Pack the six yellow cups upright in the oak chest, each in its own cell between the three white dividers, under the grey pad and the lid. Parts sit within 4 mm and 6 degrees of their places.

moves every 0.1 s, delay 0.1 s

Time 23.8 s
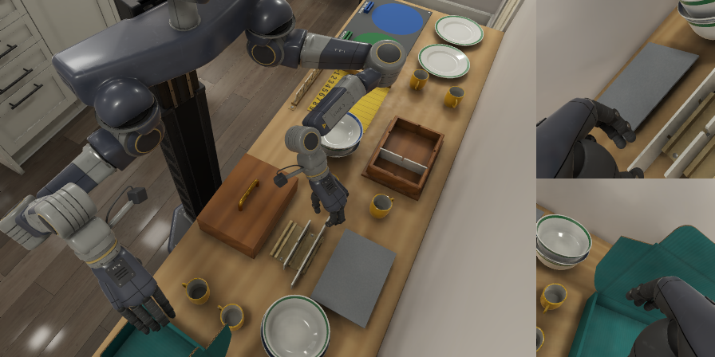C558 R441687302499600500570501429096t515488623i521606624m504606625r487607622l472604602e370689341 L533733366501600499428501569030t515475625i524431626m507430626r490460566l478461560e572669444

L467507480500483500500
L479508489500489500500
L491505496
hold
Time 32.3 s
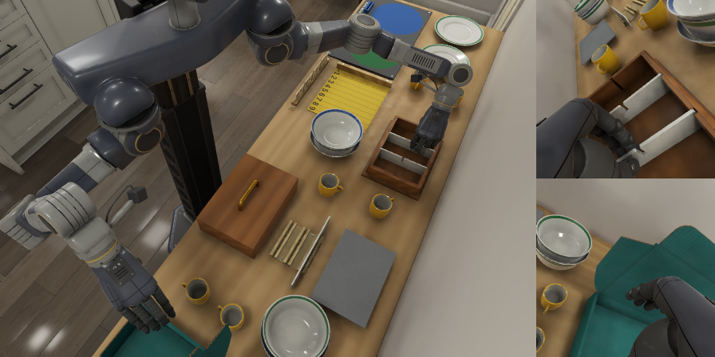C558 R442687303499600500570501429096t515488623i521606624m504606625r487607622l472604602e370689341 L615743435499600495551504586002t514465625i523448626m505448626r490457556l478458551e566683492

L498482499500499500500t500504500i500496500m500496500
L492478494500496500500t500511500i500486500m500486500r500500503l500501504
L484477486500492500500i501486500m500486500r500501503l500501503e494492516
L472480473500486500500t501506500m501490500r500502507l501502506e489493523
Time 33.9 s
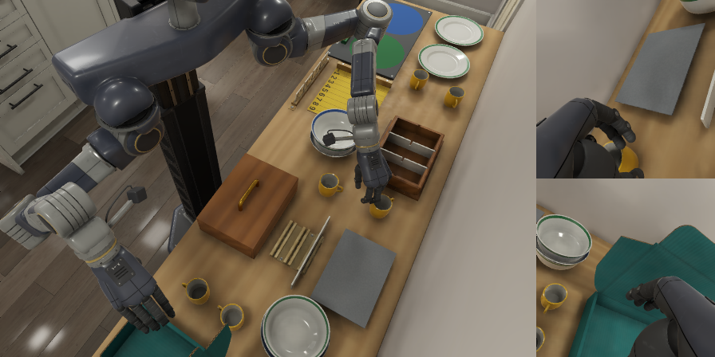C558 R441687303499600500570501429096t515488623i521606624m504606625r487607622l472604602e370689341 L561729382500600499460501591030t515476625i524431625m506431626r490459565l479461559e570668486

L453501453500474500500e504513405
L452504452500474500500e491512401
L453505454500475500500e478510405
L456508459500478500500e469506417
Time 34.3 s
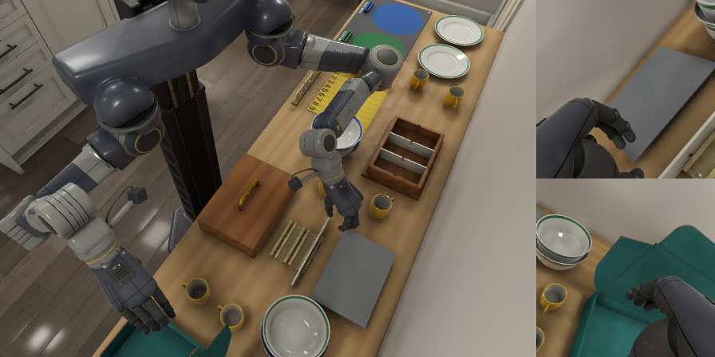C558 R441687302499600500570501429096t515488623i521606624m504606625r487607622l472604602e370688341 L541730361500600500428500570030t515476625i524431625m506431626r490459565l479461559e572676448

L463510467500482500500e468503436
L476512479500488500500e475505460
L487511490500493501500e485506480
L496506497
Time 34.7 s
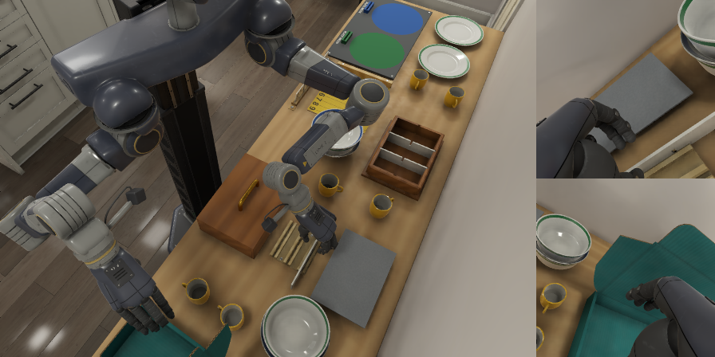C558 R441687302499600500570501429096t515488623i521606624m504606625r487607622l472604602e370688341 L528735348500600501414500551030t515476625i524431625m506431626r490459565l479461559e560678420

L499501500499500500500
hold
hold
L500504502t500494500i500505500m500506500
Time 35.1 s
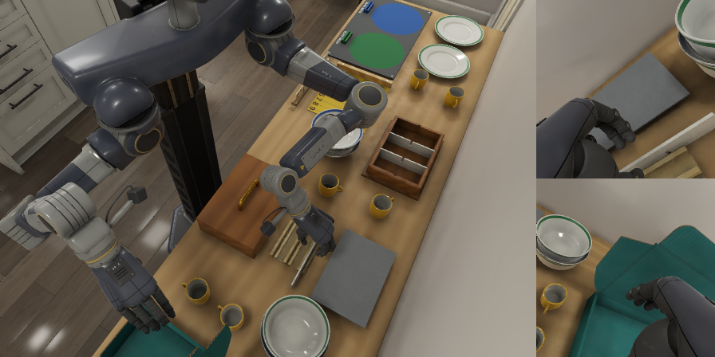C558 R441687302499600500570501429096t515488623i521606624m504606625r487607622l472604602e370688341 L527736348500600500413500550030t515476625i524431625m506431626r490459565l479461559e558679418

L501509503
L502514503t500494500i500505500m500506500
L501516503t500495500i500505500m500506500
L500513502t500495500i500505500m500506500
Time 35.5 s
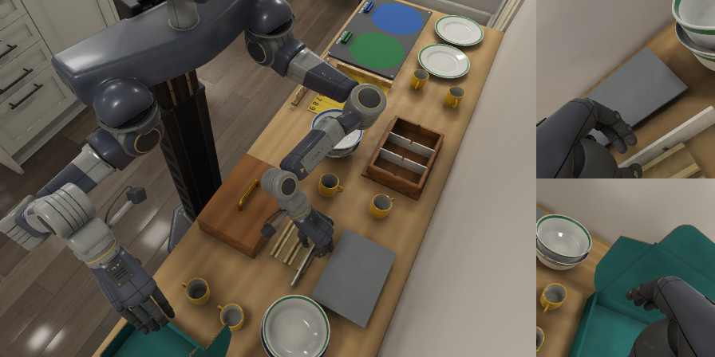C558 R441687302499600500570501429096t515488623i521606624m504606625r487607622l472604602e370689341 L528741348500600500413500550018t515470625i524437625m506438626r490459565l479461559e558681419

L500510501t500495500i500506500m500506500
L500505501t500495500i500506500m500506500
Lt500495500i500506500m500506500
Lt500495500i499506500m500505500
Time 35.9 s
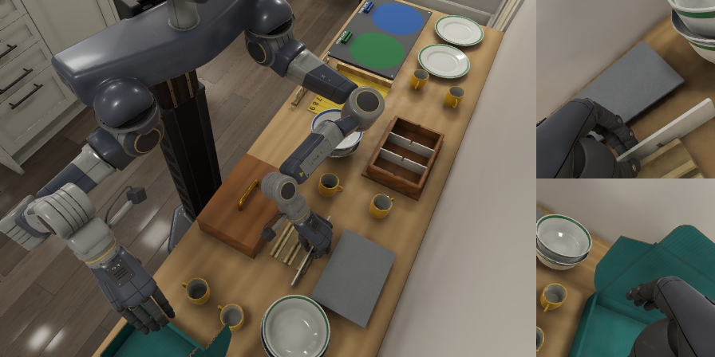C558 R441687302499600500570501429096t515488623i521606624m504606625r487607622l472604602e370689341 L528745348500600500413500550003t515463625i524445626m506446626r490459565l479461559e558684419

Lt500498499i499501499m500502499
Lt500494497i499502498m499504497r500500499l500500499
Lt500491497i499502498r500500497l500500497
L500498501t501490497i499503499m500505497
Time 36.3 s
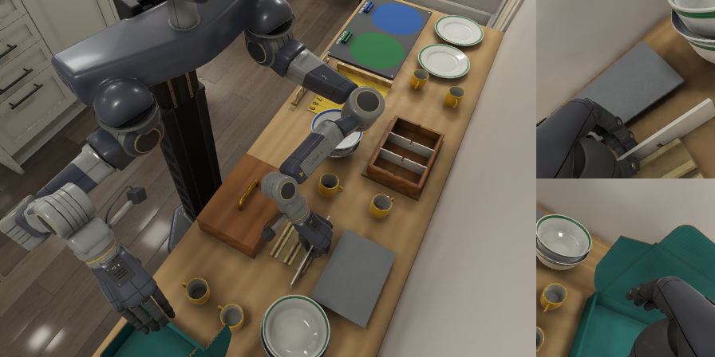C558 R441687302499600500570501429096t515488623i521606624m504606625r487607622l472604602e370689341 L528745348500600500413500550001t515462624i523446625m506447626r490459565l479461559e558684419

L500489501t501486495i499505498m500507496r500500497l501500497
L502479504i499506498r500500497e504488501
L512470514m499508496l501499498e513482512
L524466525r500500497l500500498e521483527
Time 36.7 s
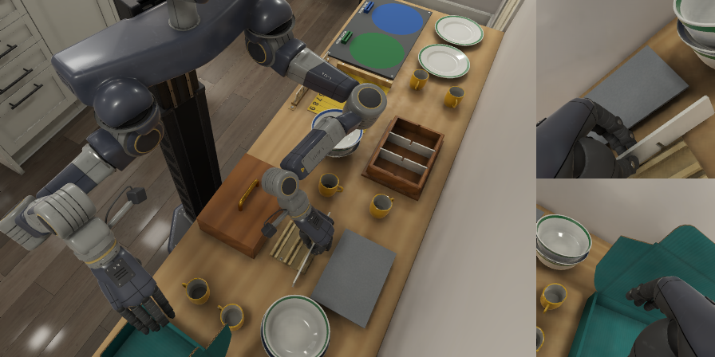C558 R441687302499600500570501429096t515488623i521606624m504606625r487607622l472604602e370689341 L528739349500600500413500550000t515461624i524446625m507447625r490459561l479460555e558681419

L536473538e527485544
L544482546r500499497l500500498e528488558
L547488550e524490567
L547491550e517493572
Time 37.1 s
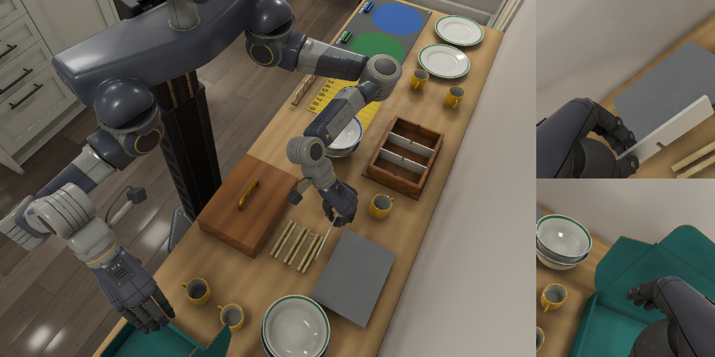C558 R441687302499600500570501429096t515488623i521606624m504606625r487607622l472604602e370689341 L545728366500600500413500550000t515461624i524446625m507447625r490459558l479460553e569675437

L547494550r499499499l500499499e509494575
L548495550e500495575
L548496550e492493573
L548497550e485494572
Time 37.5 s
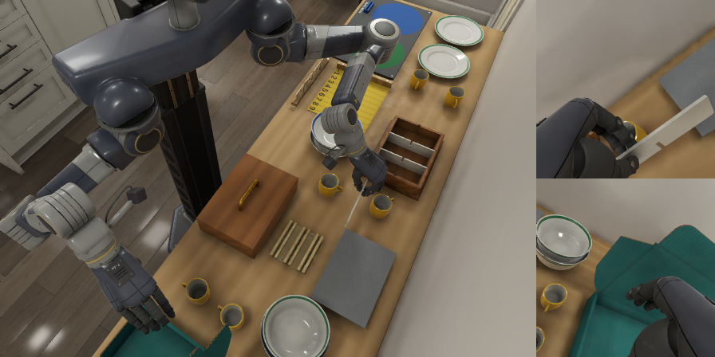C558 R441687302499600500570501429096t515488623i521606624m504606625r487607622l472604602e370689341 L568726390500600500414500550000t515461624i524446625m507447625r490458556l478459552e572671478

L548498550e478497566
L548498550e474496558
L548499550e472496551
L547501550e472498543
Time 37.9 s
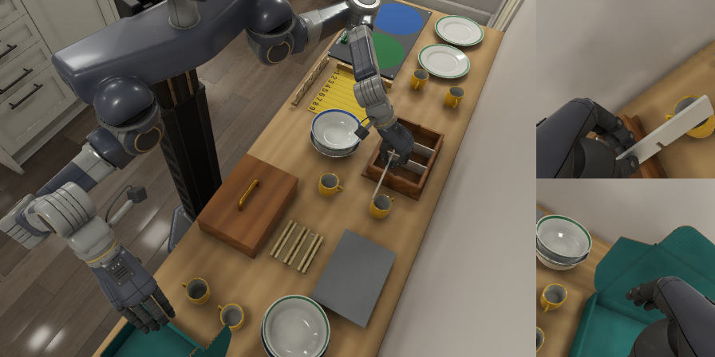C558 R441687303499600500570501429096t515488623i521606624m504606625r487607622l472604602e370689341 L589725411500600500413500550000t515461624i524446625m507447625r490458556l478459552e561669504

L544502546500500500500e476499531
L538507540e482503520
L526511528e489506511
L514512516e494506506
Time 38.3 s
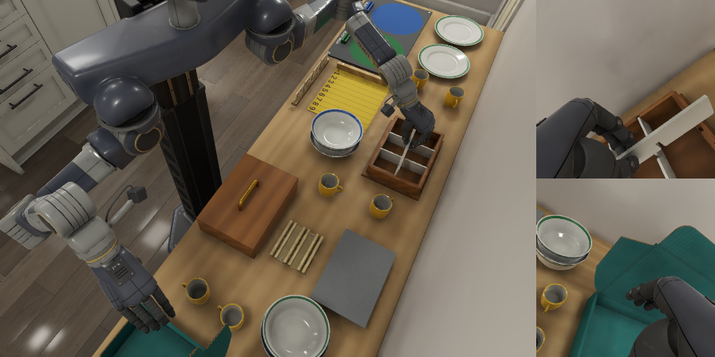C558 R442687303499600500570501429096t515488623i521606624m504606625r487607622l472604602e370688341 L605727427499600500413499550000t515461624i524446625m507447625r490458556l478459552e554669514

L505507507
hold
hold
hold
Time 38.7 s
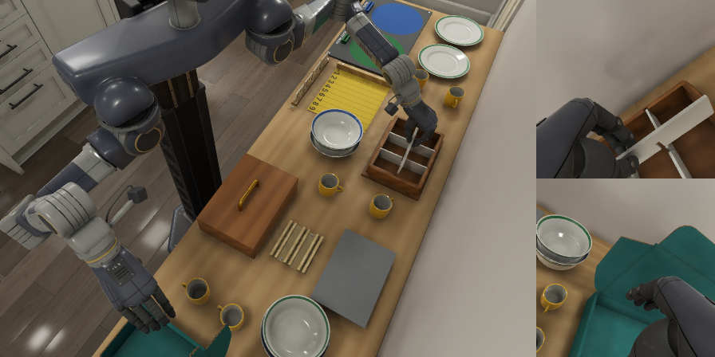C558 R442687302499600500570501429096t515488623i521606624m504606625r487607622l472604602e370689341 L607730430499600500413500550000t515461624i524446625m507447625r490458556l478459552e552671515

hold
L499500501501503496500
L499501501502505493500
hold
hold
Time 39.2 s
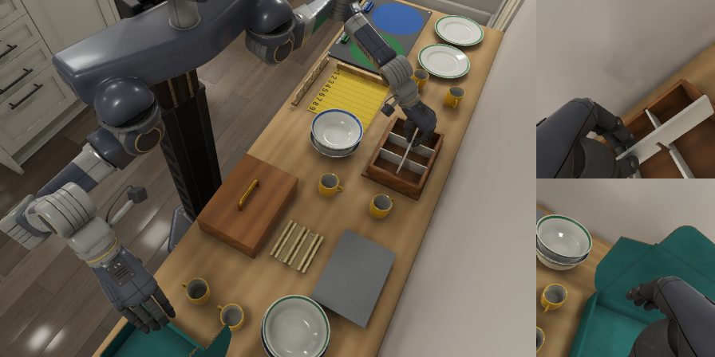C558 R442687303499600500570501429096t515488623i521606624m504606625r487607622l472604602e370689341 L607730430505600501416503553000t515461624i524446625m507447625r490458556l478459552e551671516

hold
L499501500
L499502500
L499504501
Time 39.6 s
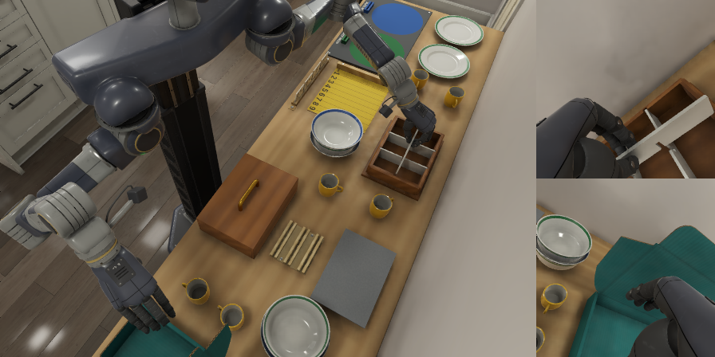C558 R442687303499600500570501429096t515488623i521606624m504606625r487607622l472604602e370689341 L607731430506600502416504554000t515461624i524446625m507447625r490458556l478459552e551672516

L499505501
L498506499
L498507498
L498507499499500500500
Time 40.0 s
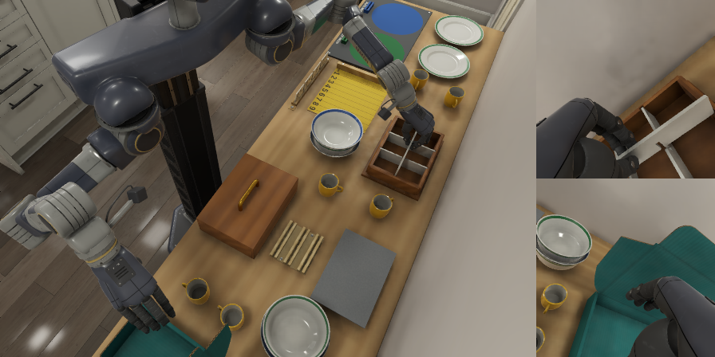C558 R442687303499600500570501429096t515488623i521606624m504606625r487607622l472604602e370689341 L607734429505600502416504554000t515461624i524446625m507447625r490458556l478459552e551674515

L499507500498500500500
L499507501497500501500
L500506502497500502500
hold
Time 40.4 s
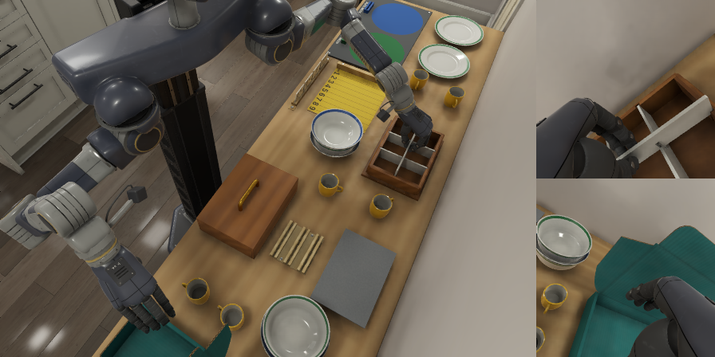C558 R441687303499600500570501429096t515488623i521606624m504606625r487607622l472604602e370689341 L607736430505600499416505554000t515462624i523447625m506448625r490458556l478459552e550676516

hold
hold
hold
L499505501
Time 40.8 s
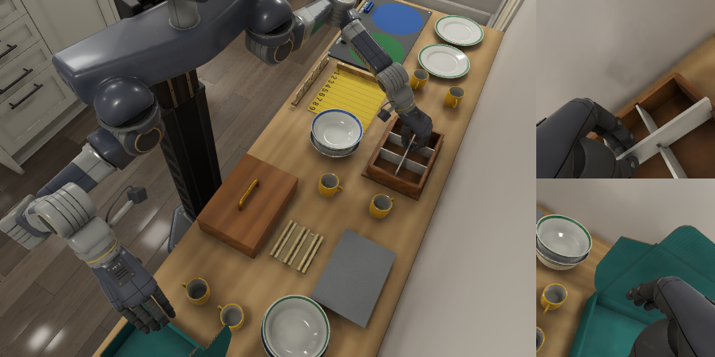C558 R442687303499600500570501429096t515488623i521606624m504606625r487607622l472604602e370689341 L607737430504600498416504554000t515461624i523447625m506448625r490458556l478459552e550677516

L500509501499500501500
L500512501498500501500
L500513501498500501500e499505500
L500513501
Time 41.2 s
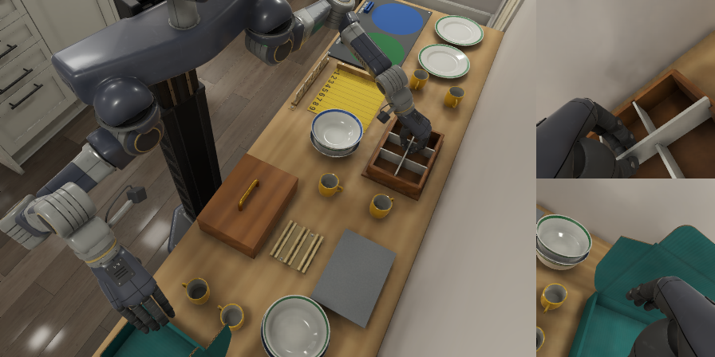C558 R441687303499600500570501429096t515488623i521606624m504606625r487607622l472604602e370689341 L607740430503600496416505554000t515461624i523447625m506448625r490458556l478459552e549679516

L500511501499500501500
L500506501
hold
hold
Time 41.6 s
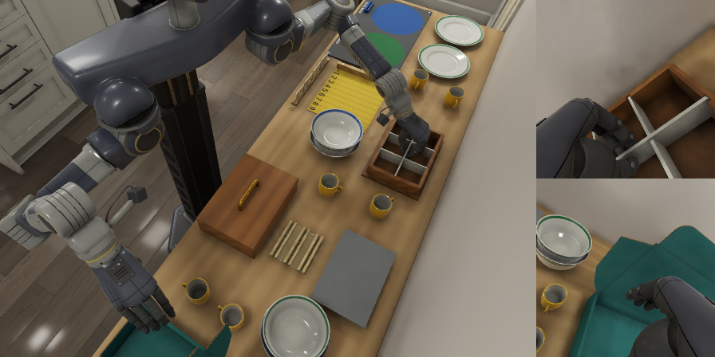C558 R441687303499600500570501429096t515488623i521606624m504606625r487607622l472604602e370689341 L607743430502600495416505554000t515461624i523447625m506448625r490458556l478459552e549681516

hold
Lt500490497i499503499m499505498r500499499l500499499
L499500501t500496499i500501499m500502499l500499500
Lt500501500i500499500m500499500r500501500l500501500
L500498501t500502500i500498500m500498500r500501501l500501501
L500491501t500503500i500497500m500497500
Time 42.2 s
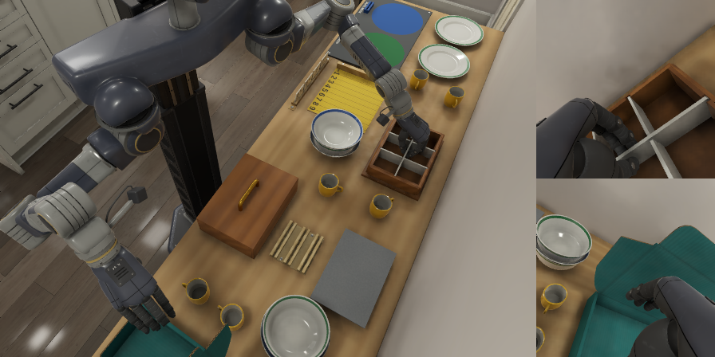C558 R442687303499600500570501429096t515488623i521606624m504606625r487607622l472604602e370689341 L607743430502600495416504554003t515463624i523445625m506446625r490458556l478459551e549680516

L501483502t500504500i500496500m500496500
L505478507500499500500t500511500i500488500m500487500r500501504l501501503
L511476514500497500500t500519500i500481500m500480500
L524480528501494500500t500524500i500475500m500476500e497483505
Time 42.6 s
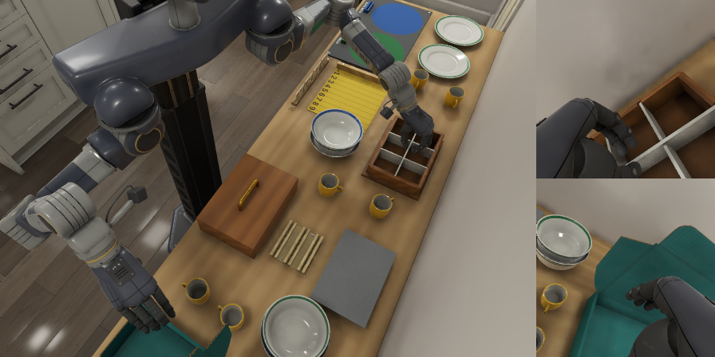C558 R441687303499600500570501429096t515488623i521606624m504606625r487607622l472604602e370689341 L610735432502600495415504552027t515475624i524432625m506432625r490459560l478460554e549675518

L535487541501492501500t500526500i500474500m500474500r500500505l500500502e496486505
L541492548501491501500t500519500i500480500m500480500e496493504
L543495550501491500500r500500504l500500502e498498502
L543498550501491500500e501501499
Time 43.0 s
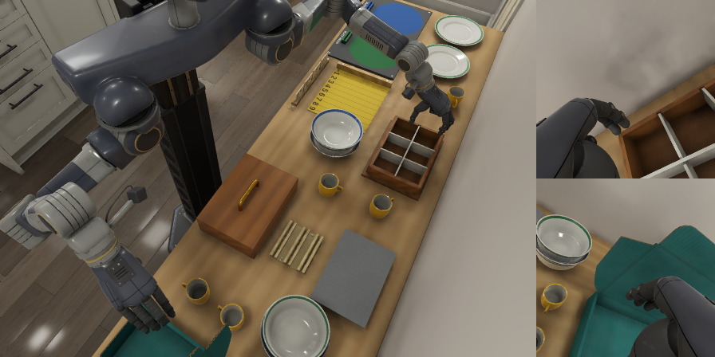C558 R442687303499600500570501429096t515488623i521606624m504606625r487607622l472604602e370688341 L624731449501600497409502542079t515500625i524406625m507406626r490459564l478460556e547672520

L543499549501490500500l501500502e506501495
L542499549502490501500r500500501e510502491
L542499549502491501500l500500502e512503488
L539499545501491500500e513503486
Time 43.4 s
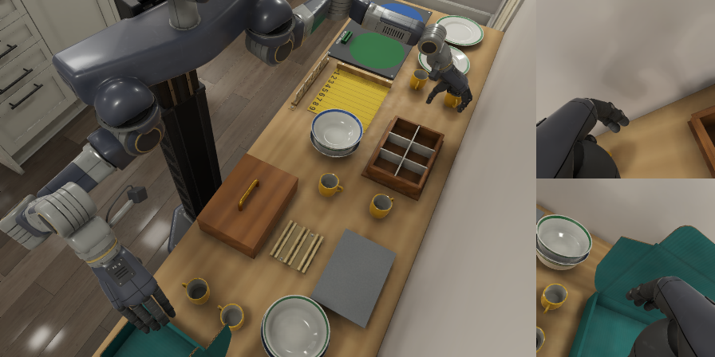C558 R442687303499600500570501429096t515488623i521606624m504606625r487607622l472604602e370689341 L643731471500600499404500529083t515502625i524404625m507404625r490460566l479460558e549672518

L534500540501492500500l500501501e516504483
L524500530501494500500
L515499519501496499500
L507498510501498499500
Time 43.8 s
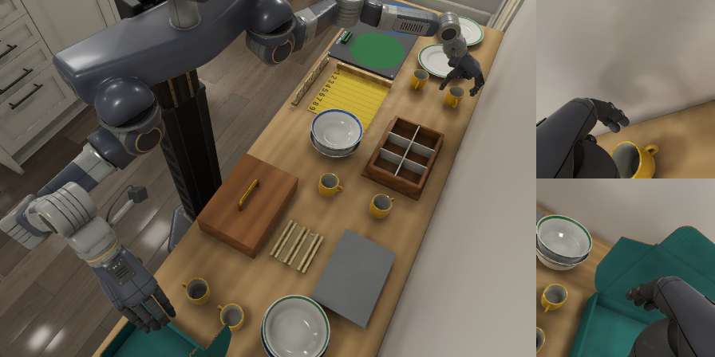C558 R442687303499600500570501429096t515488623i521606624m504606625r487607622l472604602e370689341 L656731486499600499402499519083t515502625i524404625m506404625r490460566l478461560e556674511

hold
L499499500
hold
hold
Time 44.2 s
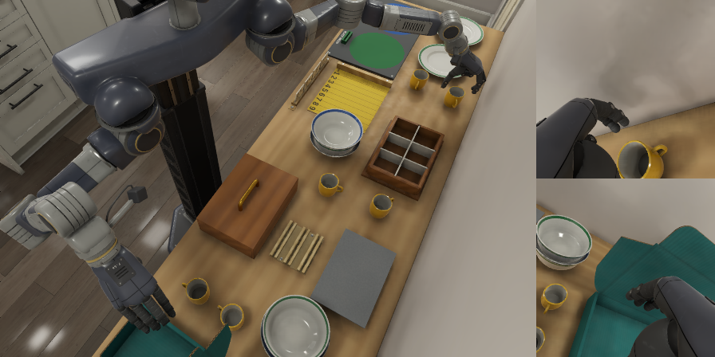C558 R442687303499600500570501429096t515488623i521606624m504606625r487607622l472604602e370689341 L658731487500600500402500518083t515502625i524404625m507404625r490460566l478461560e557674510

hold
hold
L498499500
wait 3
L505497506500501500500
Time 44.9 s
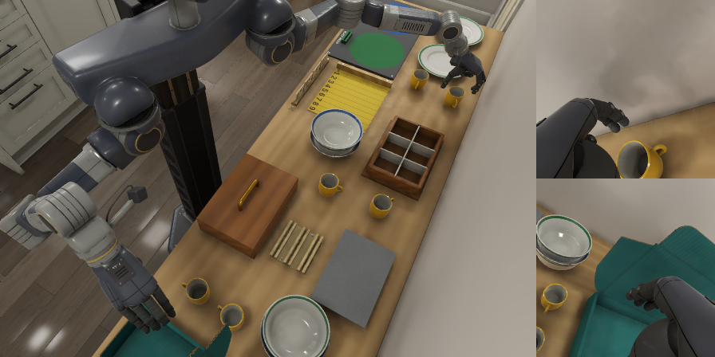C558 R442687303499600500570501429096t515488623i521606624m504606625r487607622l472604602e370689341 L658731487500600500402500518083t515502625i524404625m507404625r490460566l478461560e556674510

L509496511500502500500
L506498508
hold
hold
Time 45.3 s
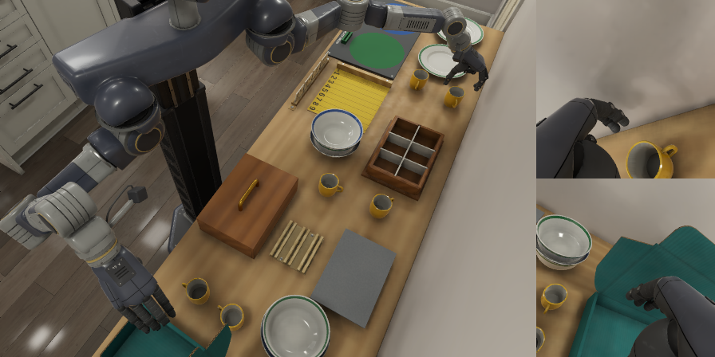C558 R442687303499600500570501429096t515488623i521606624m504606625r487607622l472604602e370689341 L660730490499600500402499520083t515502625i524404625m506404625r490460566l478461560e558675507

hold
hold
L499505501500500499500t500497500i500505500m500504500
L499511501t500489500i500512500m500512500
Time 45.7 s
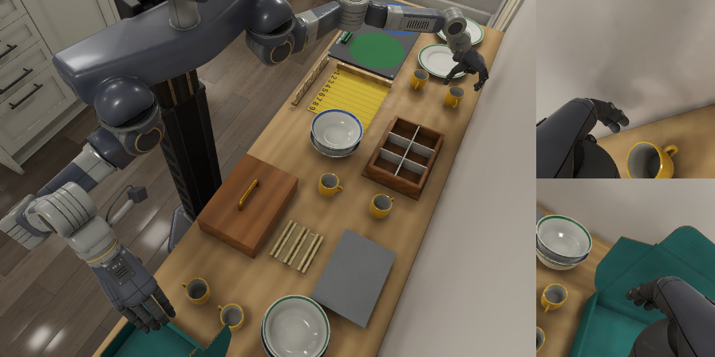C558 R442687303499600500570501429096t515488623i521606624m504606625r487607622l472604602e370689341 L660730490499600500402499520083t515502625i524404625m507404625r490460566l478461560e558675507

L499516501t500489500i500512500m500512500
L499518500t500490500i500512500m500512500
L499516500t500490500i500505500m500505500
L499512500t500497500i500505500m500505500
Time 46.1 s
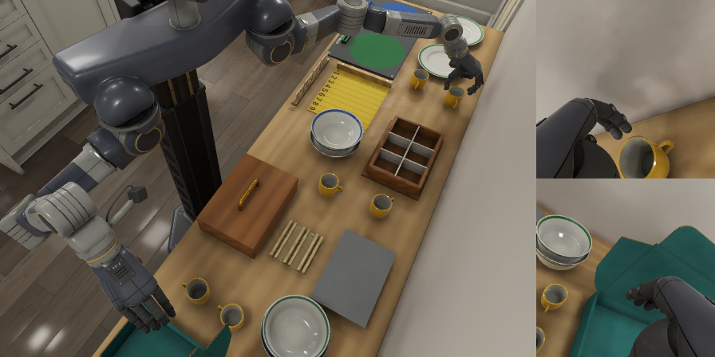C558 R442687303499600500570501429096t515488623i521606624m504606625r487607622l472604602e370689341 L660737490500600500402500520058t515491625i524418625m506418625r490460566l478461560e558678507

L499505500t500502500i500501500m500501500
Lt501485498i499509499m500509498r500500498l501499499
Lt503466492i499517497m499516495r500500497l501500497
Lt504456486i498522495m499521493r500500497l501500497
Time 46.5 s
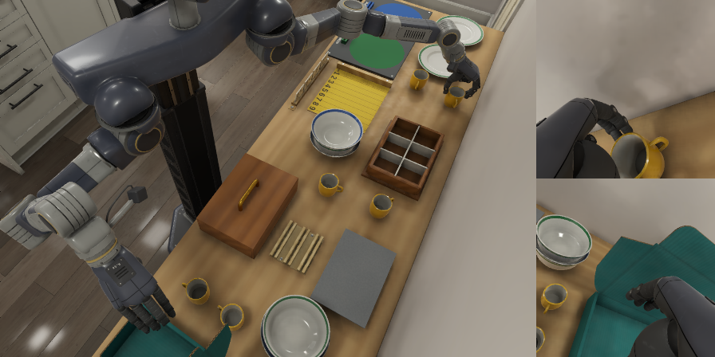C558 R442687303499600500570501429096t515488623i521606624m504606625r487607622l472604602e370689341 L660740490500600500402500520051t515487625i524422625m506422625r490460566l479461559e558680506

Lt503463490i498519496m500517495r500500497
Lt502468492r500500497l501500498
Lt501475495i498515498m500514497r500500497l501500498
Lt501483497i499511499m500510498r500500497l500500498
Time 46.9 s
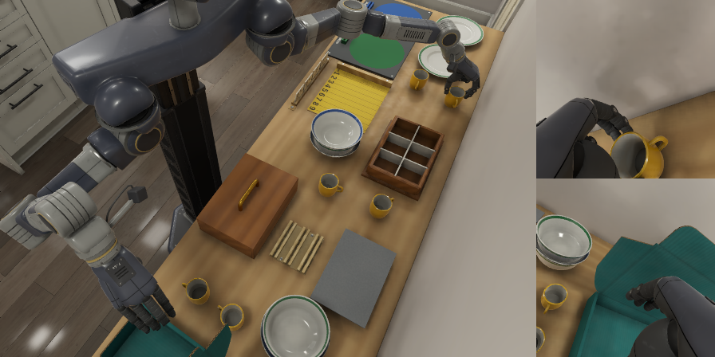C558 R442687303499600500570501429096t515488623i521606624m504606625r487607622l472604602e370689341 L660740490500600500402500520048t515485624i524422625m506423625r490460562l479461556e558680506

Lt501487498i499509499m500508499r500500497l500500498
L499500501t501491499i499507499m500506499l500500498
L498498501t500494499i499505499m500504499r500499498l500499498
L497489500t500494500l500499499e499491504
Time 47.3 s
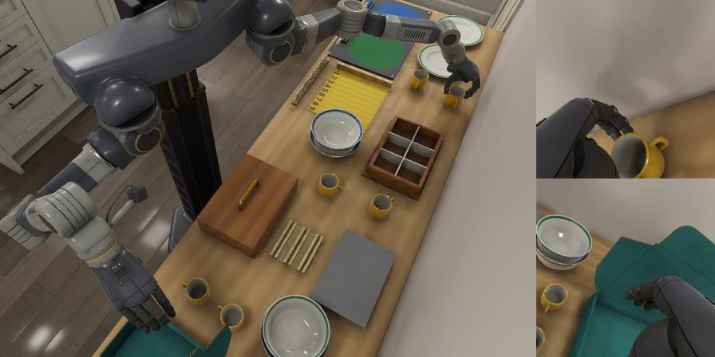C558 R442687303499600500570501429096t515488623i521606624m504606625r487607622l472604602e370689341 L660740490500600500402500520049t515487624i524423625m506423625r490460559l479461553e558680506

L493479499t500490499m500505499r499498500l500498500e495485510
L480471497500497500500t501484498i499507499m500507499r499498500
L465469494500495500500t502477497i499510499m500509498r500499499l500499500
L452473490500493500500t502479497r500499498l500500499
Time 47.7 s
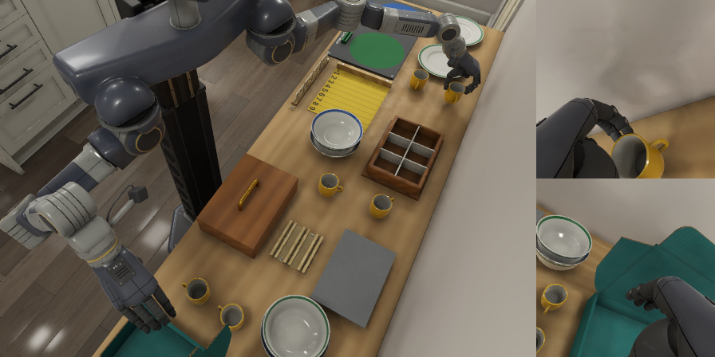C558 R442687303499600500570501429096t515488623i521606624m504606625r487607622l472604602e370688341 L657733490500600500402500518049t515488624i524423625m506424625r490458558l479459552e555675512

L444479484499491500500t501481498l500500499e466474532
L442485475499489500500t501484498i499509499m501508498e470473523
L444489464500487501500t501486499i499508499m501507499e483475511
L456492451500486501500t501488499i499507499m500506499e504482496
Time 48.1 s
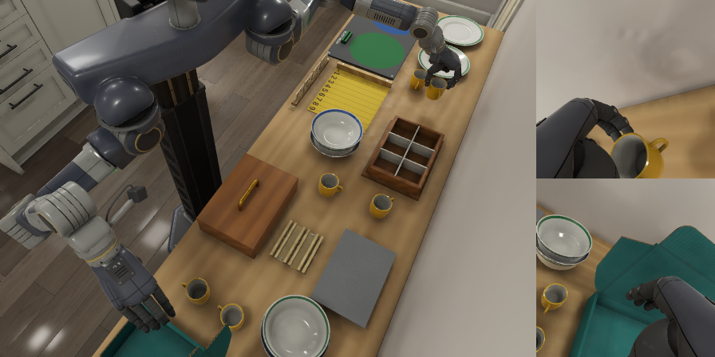C558 R441687303499600500570501429096t515488623i521606624m504606625r487607622l472604602e370689341 L634723483501600500400501505049t515487624i524423626m506424625r490457556l478459551e540664525

L474495439500486501500t501489499i499506499m500505499e527490480
L490498434499487501500t501490499i499505499e542496466
L502500437500488500500m500504499e545498458
L506502450500491500500e537501460
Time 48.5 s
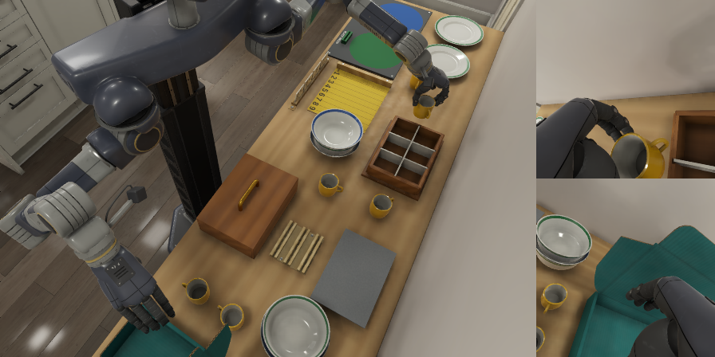C558 R442687302499600500570501429096t515488623i521606624m504606625r487607622l472604602e370689341 L622722455500600500402500482050t515488624i524423625m506424626r490457556l478459551e554659513

L505504467500495500500t501487499i499506500m500505499e525504469
L502505484500497500500t501486498i499507499m500506498e513504483
L500502495t501485498
L500500500t500487499
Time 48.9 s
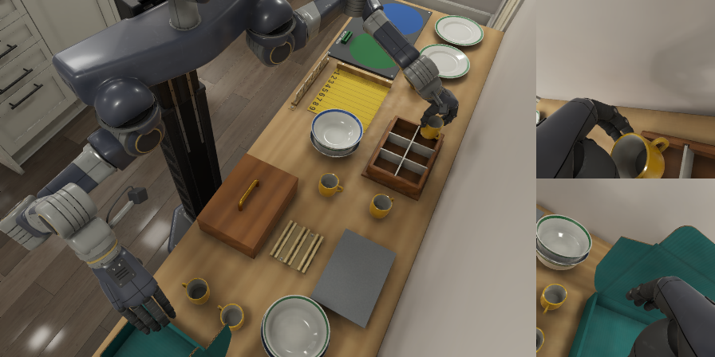C558 R442687302499600500570501429096t515488623i521606624m504606625r487607622l472604602e370689341 L624723442501600501403501475049t515487624i524423626m506423625r490457556l478459551e561660505

hold
hold
L499499500t501485498
L499500500
